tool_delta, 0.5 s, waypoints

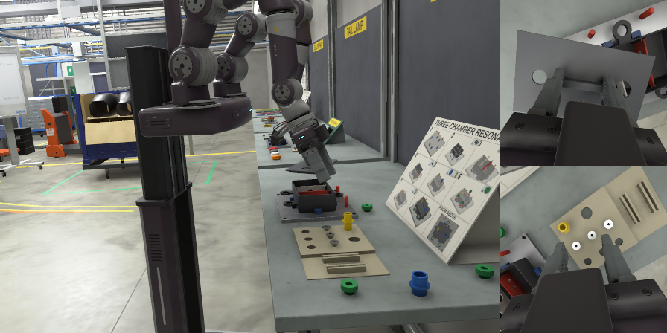R 172 238 970, 37 91 -18, -41 -1 -91, 50. L 196 278 1347, 34 92 -19, -49 0 -87, 54. Base. Camera 410, -1 21 98, 100 7 0

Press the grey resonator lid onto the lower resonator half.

R500500500 L527583511517500459490 B500500500
